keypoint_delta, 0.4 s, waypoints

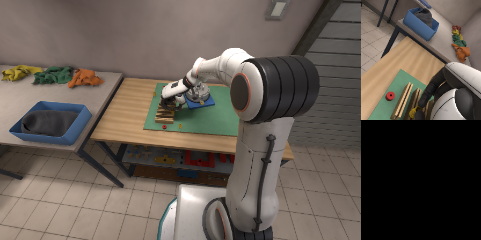R -46 602 549, -2 100 1, -99 -2 15, 0, tips 24 50 155, 26 80 157, 9 62 94, -14 59 84, -30 57 76. Base. Head 5 52. Camera 1466, 0 78 62, 100 0 0

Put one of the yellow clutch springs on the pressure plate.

R516441520504501497496501504t500504498i501496498m500500500r500500500l501501499 B500499500
